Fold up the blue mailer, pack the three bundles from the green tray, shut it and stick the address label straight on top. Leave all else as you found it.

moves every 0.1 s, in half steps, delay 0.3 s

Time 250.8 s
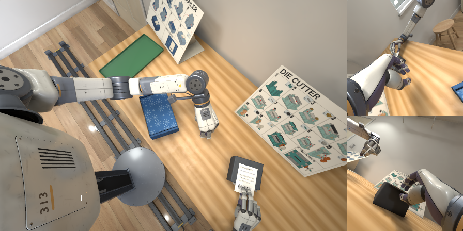C572 R558677221528538588512407536013t515533624i523562625m506560625r490540566l478539560e473648166 L518661282506598483472518594015t515468624i524438625m506438625r490460566l479461560e434637324

Rt500504500i500496500m500499499
Rt500504500i500496500m500500499
Rt500505500i500496500
Rt500499500i500496500
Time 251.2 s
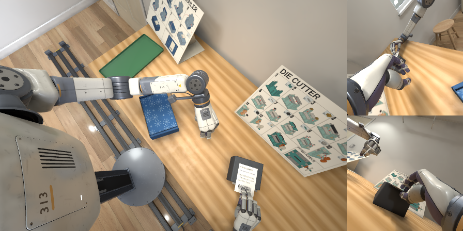C572 R558677221528538588512407536004t515538624i523558625m506555626r490540566l478539560e473648166 L518661282506598483472518594015t515468624i524438625m506438625r490460566l479461560e434637324

Rt500503499i500499500m500497499
Rt501509497i499497499m500495498r500500498l501500498
Rt501515494i499495497m499493497r500500497
Rt502515494i498494497l501500497
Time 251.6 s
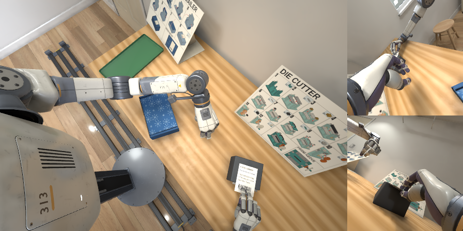C572 R558677221528538588512407536001t515540625i524555626m506556626r490540566l478539560e473648165 L518661282506598483472518594015t515468624i524438625m506438625r490460566l479461560e434637324

Rt501515495i498493497m499492497r500500497l501500497
Rr500500497
Rt502513495r500500497l501500497
Rm500492496r500500497
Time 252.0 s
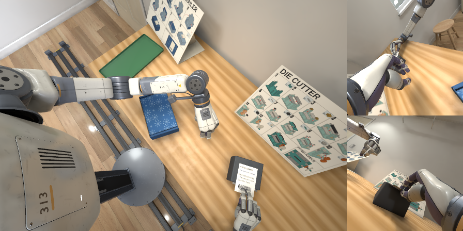C572 R558677221528537588512407536000t515542624i523555625m506555625r490540564l479539557e473648166 L518661282506598483472518594015t515468624i524438625m506438625r490460566l479461560e434637324

Rl500500498
Rr500501497l500500498
R502502500500498500500e508490481
Re513484465
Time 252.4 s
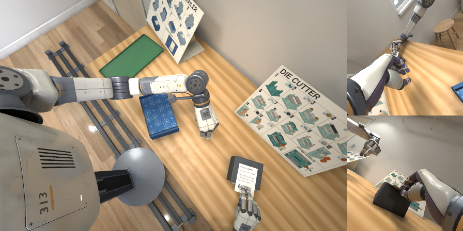C572 R558677221528537588512407535000t515543624i523555625m506555626r490540560l479539555e473648166 L518661282506598483472518594015t515468624i524438625m506438625r490460566l479461560e434637324

Rr499501498l500501499e514480457
R500502500e513480461
Re517476462
Re519476466
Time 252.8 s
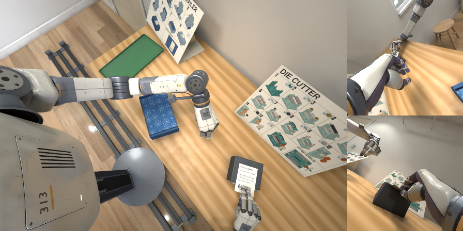C572 R558677221528537589511407535000t515543624i523554625m507555625r490540558l479539553e475646160 L517661282506598483472518594015t515468624i524438625m506438625r490460566l479461560e434638324

Rr500502499l500501499e519476468
Re522476472
Re522474474
Re524474476
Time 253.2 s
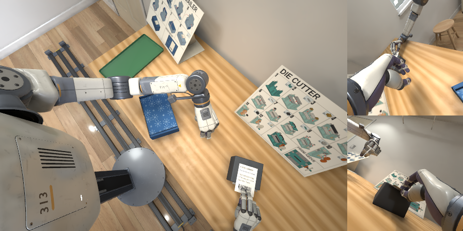C572 R558677221528537589511407535000t515543624i523554625m507554625r490541557l479540552e478643155 L518661282506598483472518594015t515468624i524438625m506438625r490460566l479461560e434637324

Rt501512495l500501500e524472480
Re524472482
Re527472486
Re527472488
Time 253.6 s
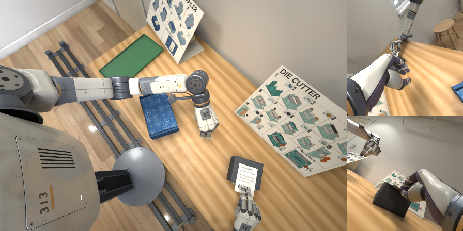C572 R558677221528537589511407535000t515543624i523554625m507554625r490543556l478541551e482638150 L518661282506598483472518594015t515468624i524438625m506438625r490460566l479461560e434637324

Re527472490
Re527474491
Re528474493
R500490498e521470486
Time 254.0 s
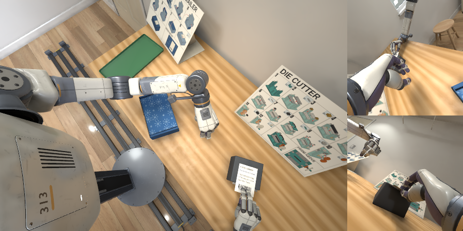C572 R558677221528537589511407535000t515542624i523554625m507554625r490543556l478542551e487632147 L518661282506598483472518594015t515468624i524438625m506438625r490460566l479461560e434637324

R499468492
R497440484
R491412471
R480406474500506500500
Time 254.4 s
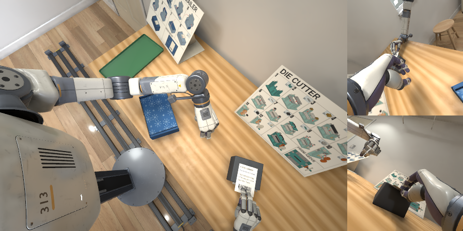C572 R558676221528537589511407535000t515543624i523554625m507554625r490543556l478542551e493626144 L518661283506598483472518594015t515468624i524438625m506438625r490460566l479461560e434637324

R463422489500514500500
R445450515502526500500
R431476538502534498500
R422494553502540500500e442522477
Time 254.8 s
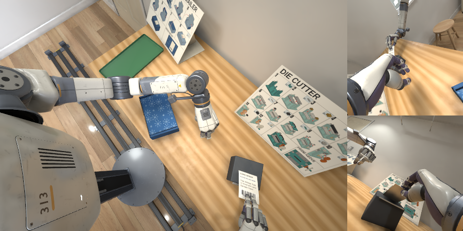C572 R557662217529538588512407536000t515543623i523554625m507553625r490543556l478542551e490617132 L518661282506598483472518594015t515468624i524438625m506438625r490460566l479461560e434637324

R423502557500540500500
R423504559500542500500t501511496
R423504559500542498500
R425502557500542498500
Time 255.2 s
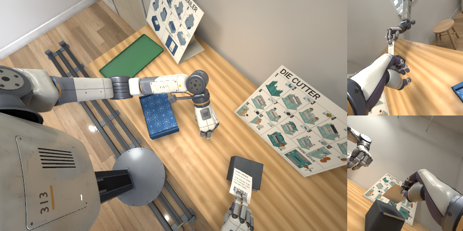C572 R543656224550537578521407531000t515543623i523554625m507553625r490543556l478542551e477617122 L518661282506598483472518594015t515468624i524438625m506438625r490460566l479461560e434637324

R425502557500542498500e397590556
R425502557500542500500
R425502559500542500500
R427502557500542498500
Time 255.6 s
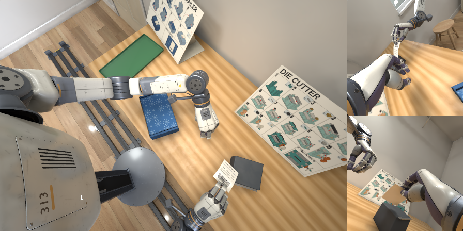C572 R530656233568537563528407525000t515543623i523554625m507553625r490543556l478542551e462630126 L518661282506598483472518594015t515468624i524438625m506438625r490460566l479461560e434637324

R427502559498542498500e405554607
R442502547498532500500e437534584
R470500527e474516545
R494502505500504500500e497504510
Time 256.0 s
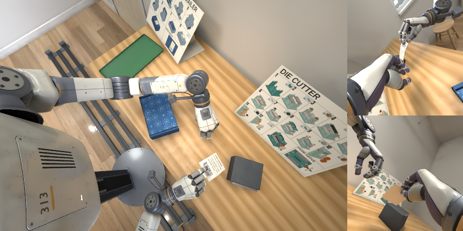C572 R514657245585537537534407514000t515543623i523554625m507553625r490543556l478542551e435648149 L518661282506598483472518594015t515468624i524438625m506438625r490460566l479461560e434637324

hold
hold
B500501500
B499506500
